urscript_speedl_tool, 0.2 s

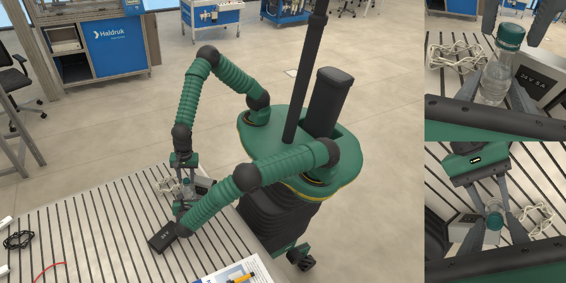R -107 870 740, 1 100 0, -100 0 2, 41. L -106 965 741, -5 42 90, 100 0 5, 51. Base. Camera 1009, 0 66 75, 100 -1 0

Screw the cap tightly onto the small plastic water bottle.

speedl(in_tool([0.003, 0.000, 0.003, 0.01, -0.01, -0.97]), a=5) # right
rq_move(161) # right
speedl(in_tool([0.000, 0.000, 0.000, 0.00, 0.00, 0.00]), a=5) # left
rq_move(159) # left
set_base([0.000, 0.000, 0.00])
